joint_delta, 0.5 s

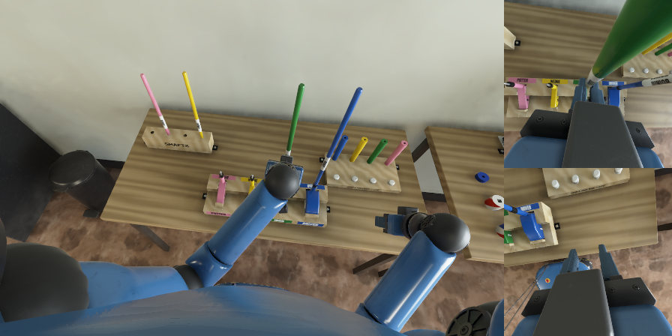R joints 33 -13 133 13 -100 -29, 377 -350 188, 41 0 -91, 0 -100 0, 41. L joints -41 7 113 -21 -85 29, 504 -47 225, 64 -8 -76, -13 -99 0, 11. Torso joints 641. Base. Camera 98 8 872, 52 6 -85, 11 -99 0

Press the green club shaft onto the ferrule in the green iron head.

L498510475499515507489 B500500500
